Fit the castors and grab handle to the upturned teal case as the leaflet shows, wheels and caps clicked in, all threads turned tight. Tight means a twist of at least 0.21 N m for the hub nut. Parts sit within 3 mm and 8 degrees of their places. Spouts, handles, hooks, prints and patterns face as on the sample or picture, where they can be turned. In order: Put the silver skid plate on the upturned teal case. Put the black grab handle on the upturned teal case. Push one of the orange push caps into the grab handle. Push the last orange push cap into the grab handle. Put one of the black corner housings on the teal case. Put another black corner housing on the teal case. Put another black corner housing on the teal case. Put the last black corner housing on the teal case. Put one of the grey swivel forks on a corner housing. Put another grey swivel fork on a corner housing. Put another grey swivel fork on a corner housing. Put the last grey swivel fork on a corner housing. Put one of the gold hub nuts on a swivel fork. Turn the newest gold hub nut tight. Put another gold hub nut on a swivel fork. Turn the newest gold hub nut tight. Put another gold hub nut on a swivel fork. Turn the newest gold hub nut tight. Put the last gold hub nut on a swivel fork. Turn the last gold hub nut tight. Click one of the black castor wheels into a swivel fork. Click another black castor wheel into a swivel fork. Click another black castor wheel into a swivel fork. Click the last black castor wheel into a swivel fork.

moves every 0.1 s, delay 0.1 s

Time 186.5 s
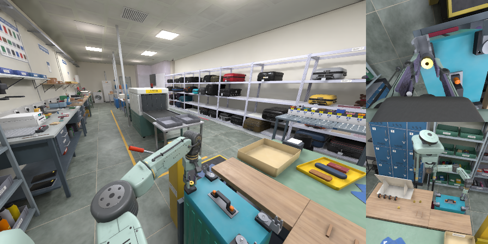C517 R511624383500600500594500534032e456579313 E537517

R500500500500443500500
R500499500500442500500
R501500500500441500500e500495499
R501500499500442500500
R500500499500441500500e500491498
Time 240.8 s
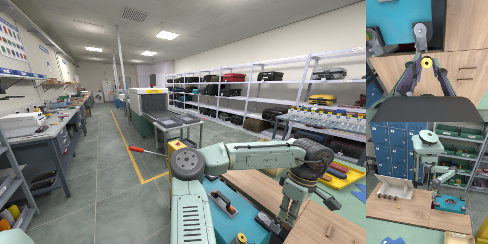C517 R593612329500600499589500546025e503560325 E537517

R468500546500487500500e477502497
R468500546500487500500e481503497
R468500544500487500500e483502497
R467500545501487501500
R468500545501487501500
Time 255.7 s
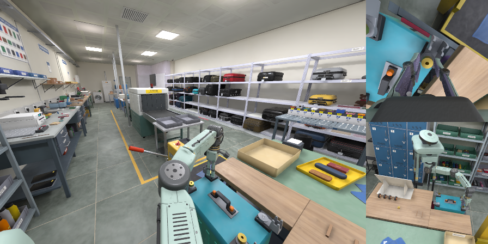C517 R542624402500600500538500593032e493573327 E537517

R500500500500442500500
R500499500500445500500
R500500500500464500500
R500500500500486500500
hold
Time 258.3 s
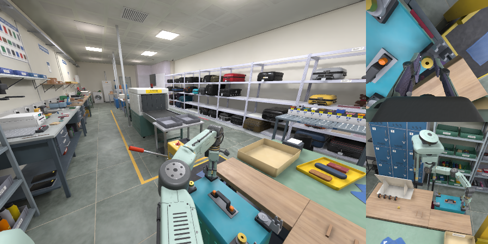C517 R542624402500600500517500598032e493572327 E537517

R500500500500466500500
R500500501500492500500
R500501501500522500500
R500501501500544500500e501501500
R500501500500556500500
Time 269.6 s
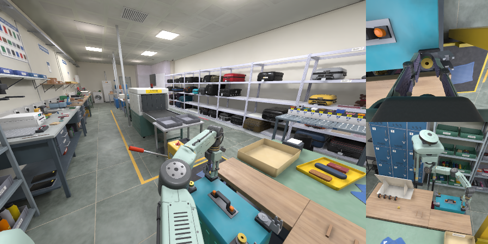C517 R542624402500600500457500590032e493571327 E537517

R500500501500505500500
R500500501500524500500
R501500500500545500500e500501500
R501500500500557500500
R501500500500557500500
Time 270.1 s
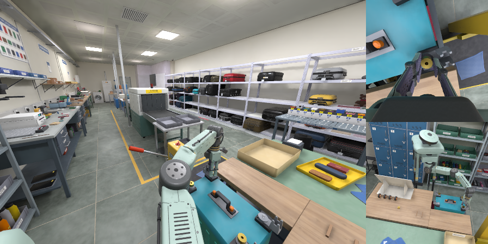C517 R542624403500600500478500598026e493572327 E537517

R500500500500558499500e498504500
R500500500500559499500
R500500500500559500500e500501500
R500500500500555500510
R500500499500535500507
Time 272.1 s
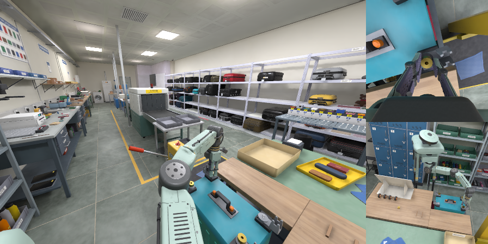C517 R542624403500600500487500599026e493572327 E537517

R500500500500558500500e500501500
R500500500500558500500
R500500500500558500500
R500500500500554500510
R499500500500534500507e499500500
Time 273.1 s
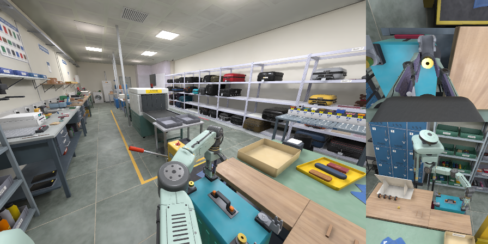C517 R542624402500600500585500553032e492574328 E537517

R501500500500441500500
R500501500500441500500e500496499
R500500500500443500500
R500499500500445500483
R500500500500465500500
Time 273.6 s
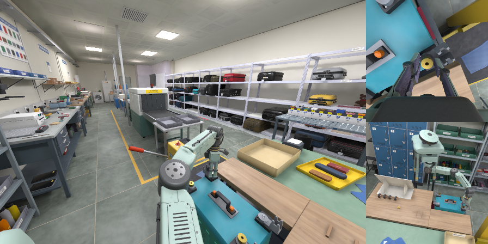C517 R542625402500600500488500599032e493572327 E537517

R500501501500491500500
R500500500500521500500e501499500
R500500500500544500500
R500500500500556500500e500503501
R500500500500560500500
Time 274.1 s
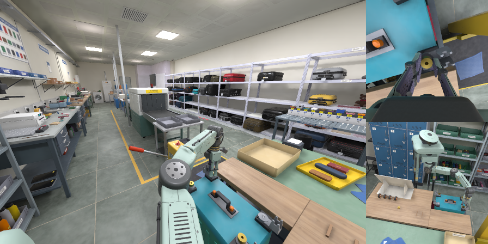C517 R542624403500600500486500599026e493572327 E537517

R500500500500559500500e500502501
R500500500500558500500
R500500500500558500500e499503500
R500500500500555500510
R499500500500536500507
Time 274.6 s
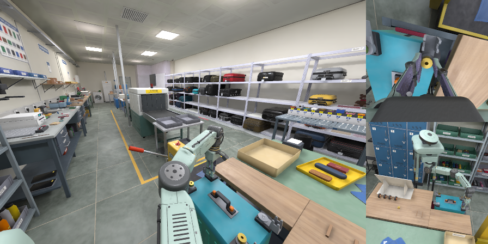C517 R542624403500600500578500562025e493574328 E537517

R499500499500510500500
R499500499500478500500e499495499
R500500499500455500500
R501500500500444500500
R501500500500443500500e501497499
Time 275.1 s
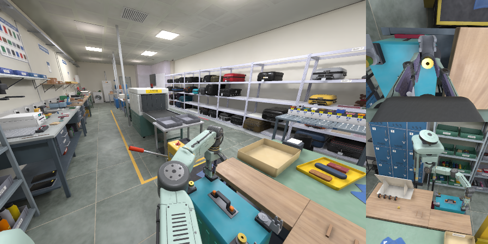C517 R542624402500600500578500562032e492573328 E537517

R501500500500441500500
R500500500500441500500e501494499
R500500500500442500500
R500500500500446500500
R501500500500465500500
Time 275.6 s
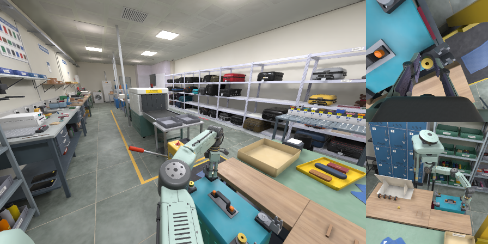C517 R542624402500600500487500599032e493572327 E537517

R500500500500485500500
hold
hold
R500500501500501500483
R500500501500506500500
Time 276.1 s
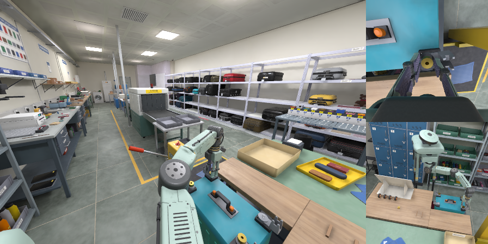C517 R542624402500600500457500590032e493572327 E537517

R500500501500524500500e500500499
R500500500500545500500
R500500500500556500500e500501500
R500500500500557500500
R500500500500558500500
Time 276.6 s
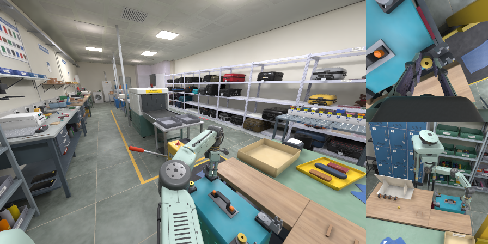C517 R542624403500600500508500600026e493572327 E537517

R500500500500559500500e499504501
R500500500500559500500
R500500500500555500510e500500500
R499500500500535500507
R498500500500510500500
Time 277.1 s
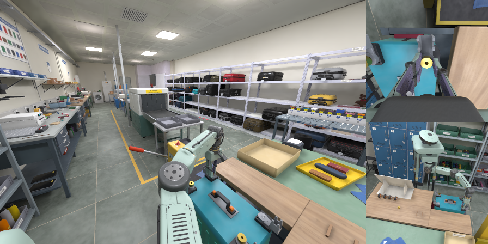C517 R543624402500600500589500546025e493574328 E537517

R499500500500478500500
R500500499500455500500
R501500499500443500500e501496500
R501500500500441500500
R501500500500443500500e501495499
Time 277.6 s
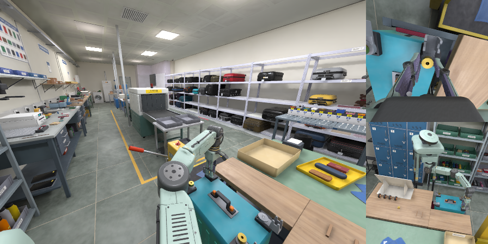C517 R542624402500600500564500577032e492573328 E537517

R501501500500442500500
R500500500500442500500
R500500500500445500483e501496499
R499500501500466500500
R499499501500490500500
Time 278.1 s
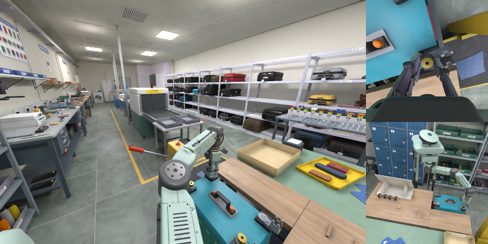C517 R542625402500600500469500595032e493572327 E537517

R500500501500522500500
R500500500500545500500
R500500500500556499500e499503501
R500500500500558499500
R500500500500558500500e500501500
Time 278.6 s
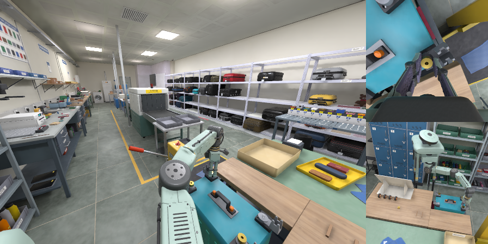C517 R542624403500600500508500600026e493572327 E537517

R500500500500558500500
R500500500500558500500
R500500500500554500510e500501500
R499500500500534500507
R499500500500509500500
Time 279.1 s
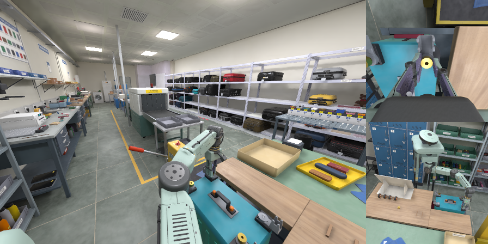C517 R542624402500600500589500545027e493574328 E537517

R500500499500479500500
R500500499500456500500
R500500500500443500500e500497499
R500500500500442500500
R501500500500441500500
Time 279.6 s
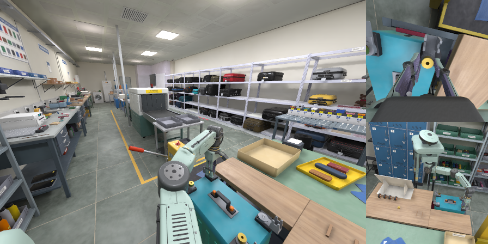C517 R542624402500600500565500576032e492573328 E537517

R501500500500442500500e500496499
R501500500500442500500
R500500500500445500483
R500501500500465500500e500498499
R499500501500491500500
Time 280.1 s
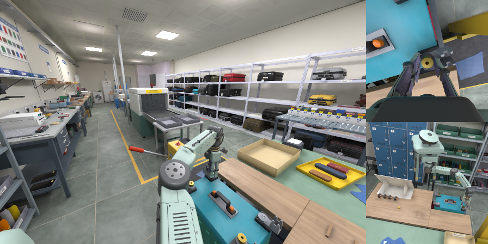C517 R543625402500600500477500597032e493572327 E537517

R500499501500522500500
R500499501500545500500e502501501
R500499501500557500500
R500499501500558500500
R500499501500559500500e499503499
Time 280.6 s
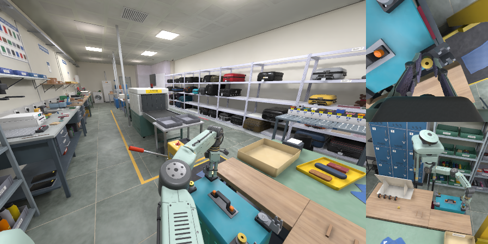C517 R542625402500600500507500600025e493572328 E537517

R499500500500480500500
hold
hold
hold
hold
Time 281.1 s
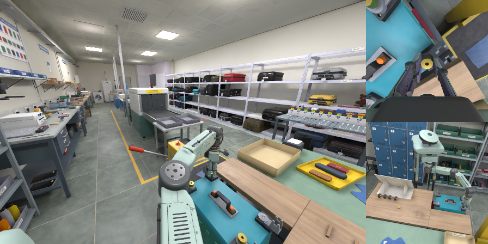C517 R542625402500600500511500599025e493573328 E537517

R502499500500506500500
R503499501501514500500
R503498501501520499500
R502499500500522499500e500497499
R502499500500522499500
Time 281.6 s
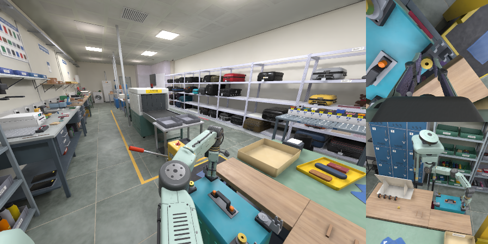C517 R542625403499600500524500597025e493573328 E537517

R502499500500521500500
R502499500500514500500
hold
R501499500
hold
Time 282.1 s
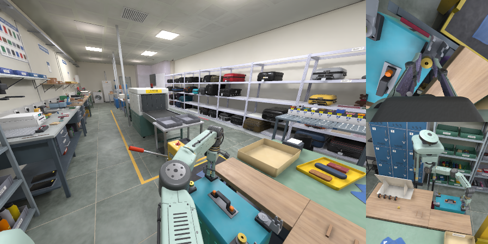C517 R543624403500600500548500588025e493573328 E537517

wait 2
R501499500500500499510
R501499500500500499508
hold
R500500500
hold
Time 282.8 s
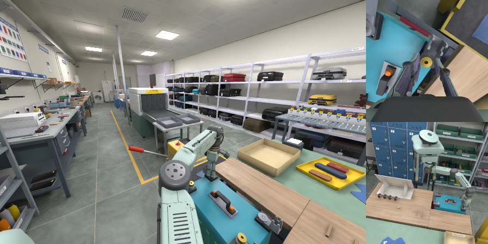C517 R543624403501600500548500588033e493573328 E537517

hold
R500487499
R504474496500501500511
R516470484500502500500
R529479470500503501500e498484495
R537488462500504501500e496487495
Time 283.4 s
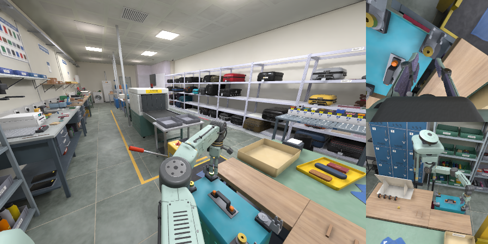C517 R547615398501600500550500587042e494569327 E537517

R539493459500505500500e498490497
R540497459500505499500e501494499
R540499459499505499500e505494499
R541500458499505500500
R540500459499504500500
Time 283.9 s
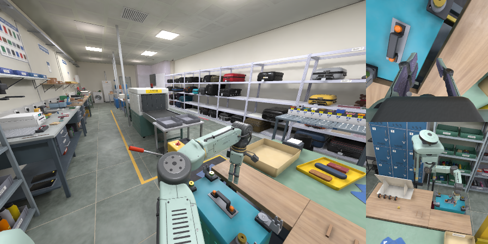C517 R567612377500600501557500582044e493564325 E537517

R541500458499504500500
R540500459499505500500e518495501
R541500458500505500500e521493500
R541500458500505500500e523495500
R540501459499505499500e525498501
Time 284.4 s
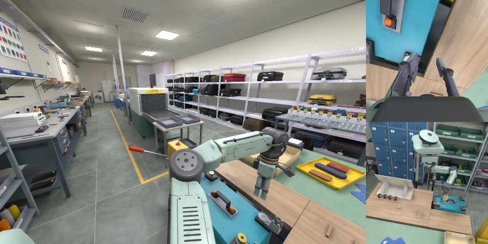C517 R585612358500600501563500578044e502562326 E537517

R540500459499505499500e527497500
R538500460500504500500e529497499
R539500460500504500500e532498498
R540500460500504500500e534499496
R540500459500505499500e536499495
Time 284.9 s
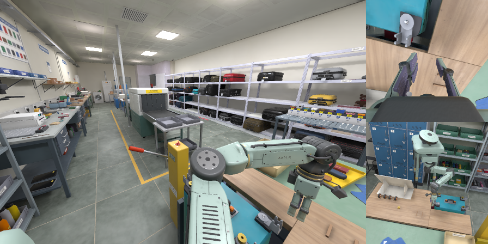C517 R608613334500600500569500572044e516560325 E537517

R539500459500505499500e537499493
R539500459499505500500e538499491
R540500458499504500500e541500489
R540500460500504500500e540501487
R540500459500505499500e541501484
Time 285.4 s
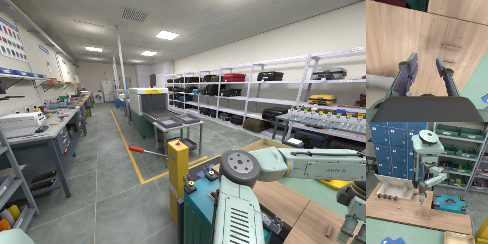C517 R628613313499600500575501566044e536560321 E537517

R539500459500505499500e541503482
R539500460500504499500e541503479
R540500459500505500500e542503475
R539501459500505500500e541504473
R540502458500505499500e541505470
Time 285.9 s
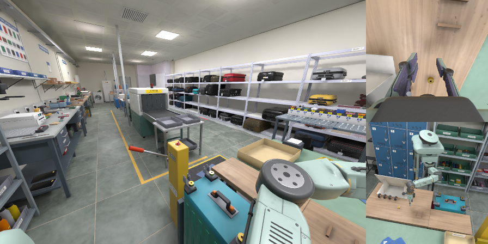C517 R648612291499600500580501560044e558561310 E537517

R539504460500504499500e539507467
R538505462500504499500e537508465
R529508471500503499500
R520509480500502499500
R510507490
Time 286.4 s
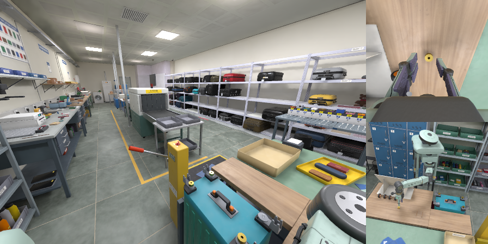C517 R666615273499600500584501554044e578564293 E537517

R504503496500501500500
R501501500
hold
hold
hold
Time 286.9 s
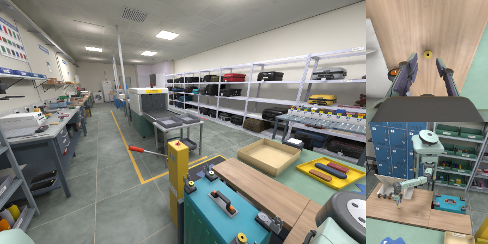C517 R668617271499600500585501553044e581566290 E537517

R500499500
hold
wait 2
R501509500
R501519501
R501524501
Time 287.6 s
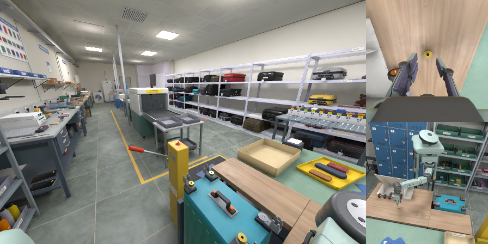C517 R668617271500600500585501553044e581567290 E537517

R501524501
R501519500501500499500
R500515500501500499471e499503503
R500509500
R500505500
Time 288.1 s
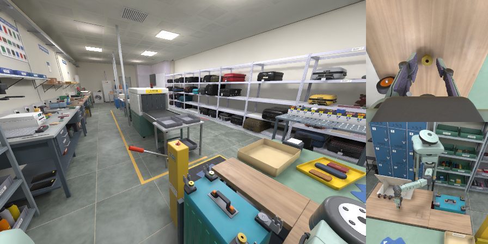C517 R668628271500600501585500553044e581571292 E537517

R500502500
hold
hold
hold
hold
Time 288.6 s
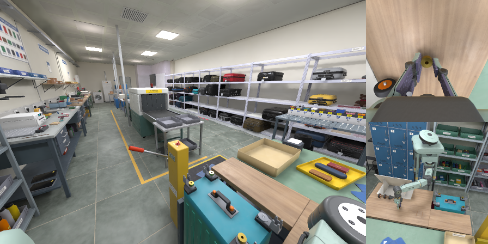C517 R668630271500600501585499553026e581572293 E537517

R497487502
R493473505500499500500
R481464514500498500500
R470466524499497500500e472478524
R461475532499497501500e463479530
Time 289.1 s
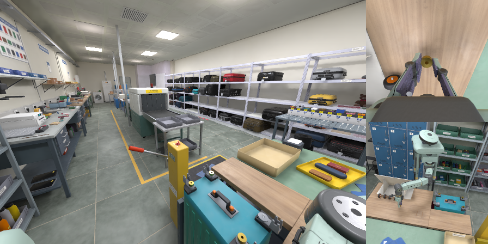C517 R665621274501600501584499554025e577567295 E537517

R458483534500497501500
R456490534500497501500
R454494536500497501500e454492530
R453498537499497501500e452493527
R454499536499497501500e453495523
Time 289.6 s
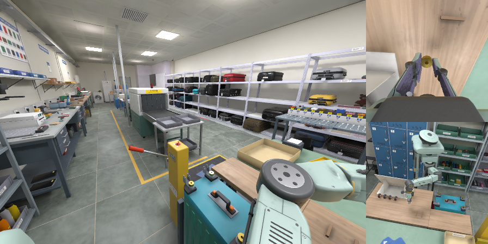C517 R644612291501600501581499559025e556560312 E537517

R453500537500496501500e451497521
R454500537500496501500e452498517
R453501537500496501500e451498514
R454501536500497501500
R454500536500497500500
